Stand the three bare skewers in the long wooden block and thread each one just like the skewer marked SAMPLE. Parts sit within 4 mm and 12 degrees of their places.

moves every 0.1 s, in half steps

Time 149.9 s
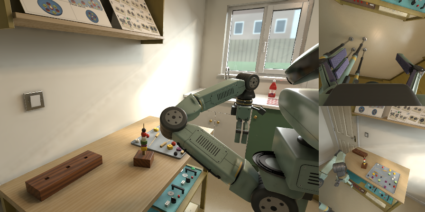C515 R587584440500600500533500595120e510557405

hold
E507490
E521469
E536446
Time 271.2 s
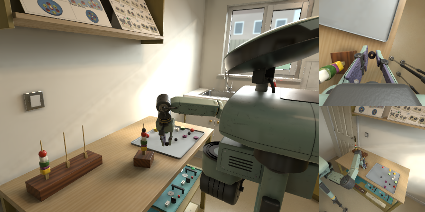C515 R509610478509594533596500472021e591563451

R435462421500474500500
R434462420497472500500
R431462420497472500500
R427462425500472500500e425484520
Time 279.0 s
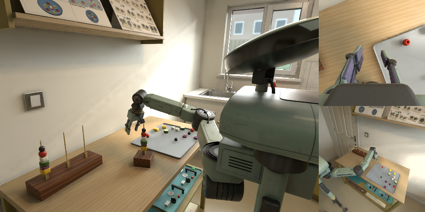C515 R457612524475592532579500561050e551575466

R553522591502510501500
R555522592502508501500
R553522591503508500500
R551520587504510501500
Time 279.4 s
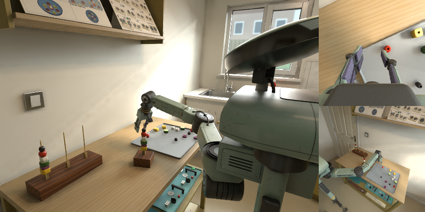C515 R469617544477591534583500556050e551579466

R548520584504510501500
R541516568
R525510545502504501500
R513504523
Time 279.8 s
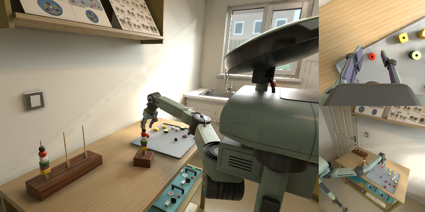C515 R477620557478591535585501552050e548581467

hold
hold
hold
hold
B499498500
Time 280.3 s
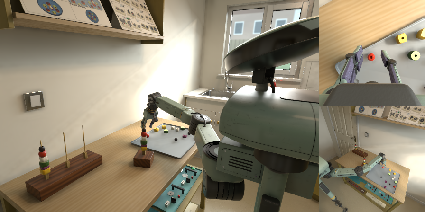C515 R477620557478591536585500552050e548582467

B499491500
B500482500
B500473500
B500467501
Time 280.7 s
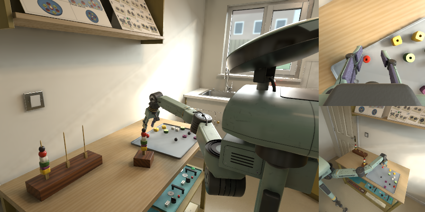C515 R480619561478591536585500552050e551581472

B500464501
B500464500
B500468500
B500474500
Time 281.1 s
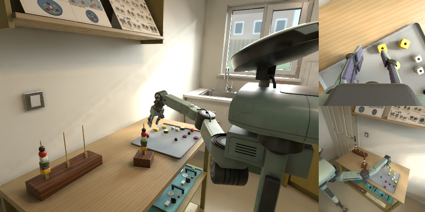C515 R487620574478591536585500552050e559582485

B499482500
B499492500
hold
hold
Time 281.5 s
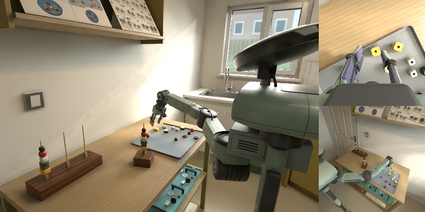C515 R491620579478591536585500552050e562582489

hold
hold
hold
hold
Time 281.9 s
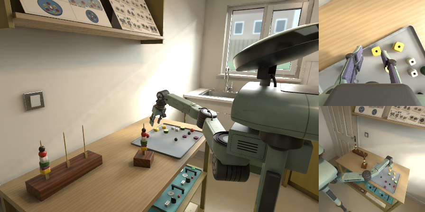C515 R491620579478591536585500552050e562582489

R505502509505498504500
R511504519509496505500
R514504518511496506500
R509502515508496506500
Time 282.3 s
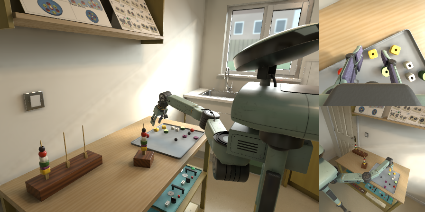C515 R493620582474588541584500554050e565583489

R505500509505498504500
R502500504
R500500500
hold
hold
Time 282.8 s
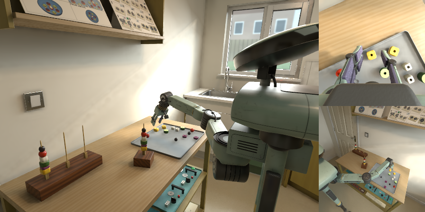C515 R493620583472587542584500555050e567584489

R500516500500502500500
R498532499500504500500
R498546499500504500500
R498548499
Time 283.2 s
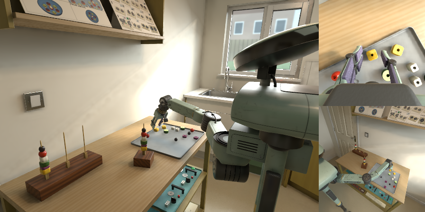C515 R493628583474587542585500553050e568587490

R500540500
R500530500
R500516500
hold
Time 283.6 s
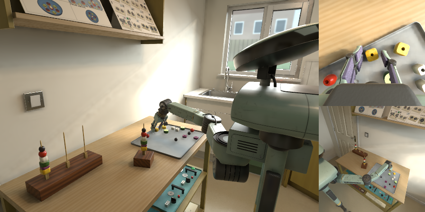C515 R493633583473587542585500553050e569590490

hold
R500500500500502500479
hold
R500500500500500500500
hold
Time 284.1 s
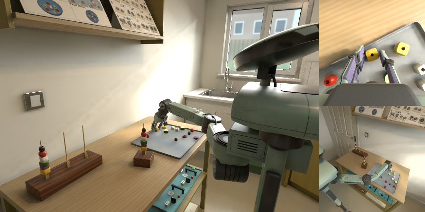C515 R493633583474587543585500552041e569590490

hold
R500500500500500500496
hold
hold
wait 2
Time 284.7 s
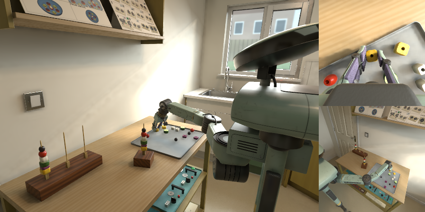C515 R493633583474587542585500552030e569590490

R500476500
R498448499500498500500
R488420483500496500500
R475414465500494500500
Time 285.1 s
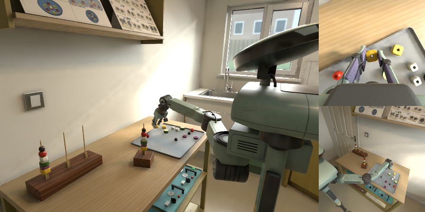C515 R492623581473587542584500554030e568585489

R458426444500492500500
R446446427500492500500
R441456417500492500500
R439456413500492500500
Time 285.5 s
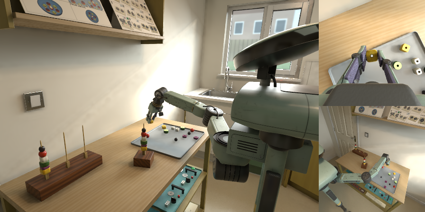C515 R483611569471586541582500558030e569577488

R439458416498492499500
R437458415498490499500
R437458415499490502500e480480497
R439458416499492502500e475480496
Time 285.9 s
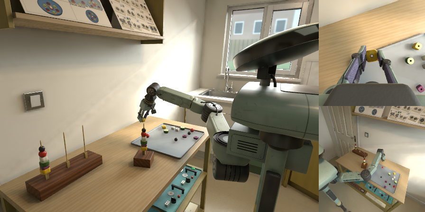C515 R468601548468586539577500563030e567572487

R437458415500492500500e467476494
R437458415498492499500
R437458415498490499500
R441456417500490500500
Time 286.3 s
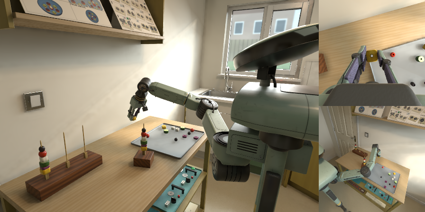C515 R455591530466587537573500568030e559566485

R439458413499492502500
R439460416499492502500
R439460416500490500500
R437460412500490500500e440488486
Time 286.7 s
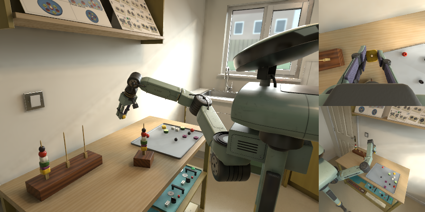C515 R442583512463586534568500573030e549560482

R437464415500492500500e434500486
R437470415498492499500e435494479
R437470415500492500500e436482472
R436468411500492500500
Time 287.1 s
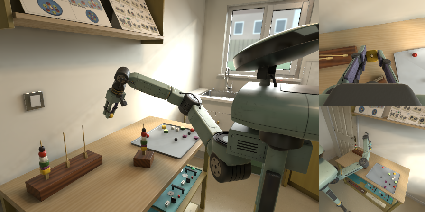C515 R428575493462587532564500577030e535558478

R434472409500490500500e430492465
R437478412502490501500e426506467
R434482409500492503500
R434486409500492500500
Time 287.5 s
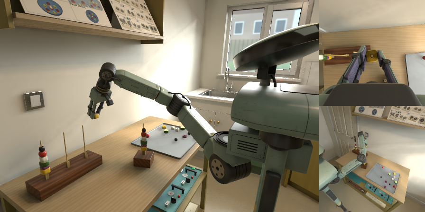C515 R414570474459587529559500581030e519557470

R435490408500492500500
R435494408500492500500
R436500411500492503500
R437502415500490503500
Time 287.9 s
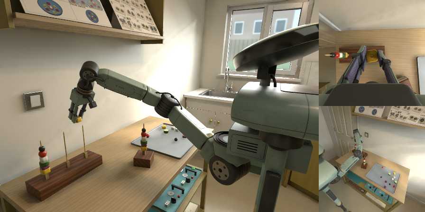C515 R400569454458587527554500584030e505554457

R449504432
R468502454500496500500
R485502478
hold
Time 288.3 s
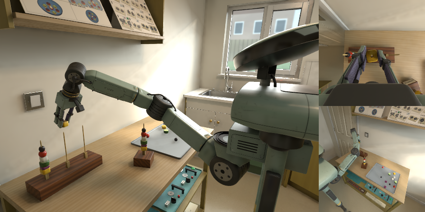C515 R392569443457587525551500586030e498554449

hold
R500500500
hold
hold
